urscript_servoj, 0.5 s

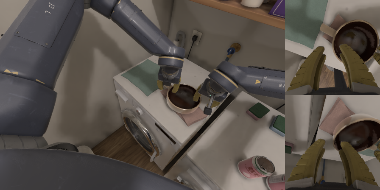R joints 85 33 -98 122 -150 101 -110, 541 -117 115, 33 -1 -94, 17 98 5, 45. L joints 109 18 -128 115 -123 63 86, 557 63 119, 29 -4 -96, 2 -100 4, 45. Head 21 52. Camera 90 27 628, 57 22 -79, 36 -93 0
servoj([1.4818, 0.5813, -1.7046, 2.1231, -2.6141, 1.7685, -1.9204]) # right
rq_move(152) # right
servoj([1.8994, 0.3199, -2.2255, 2.0080, -2.1508, 1.1063, 1.5006]) # left
rq_move(152) # left
set_head([0.3680, 0.9070])

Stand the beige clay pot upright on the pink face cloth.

servoj([1.5892, 0.6176, -1.6424, 2.0936, -2.3814, 1.8256, -2.0474]) # right
rq_move(153) # right
servoj([2.0025, 0.3740, -2.1818, 1.9844, -1.8866, 1.1610, 1.2546]) # left
rq_move(153) # left
